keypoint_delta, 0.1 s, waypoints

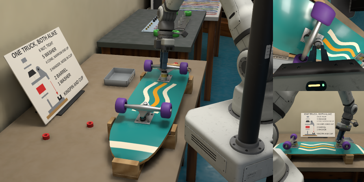R 103 532 1376, -8 97 -25, 29 -21 -93, 13. Base. Camera 1489, -1 43 90, 100 3 0

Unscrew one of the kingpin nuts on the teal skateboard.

R502501497487495485515505515 B501500500
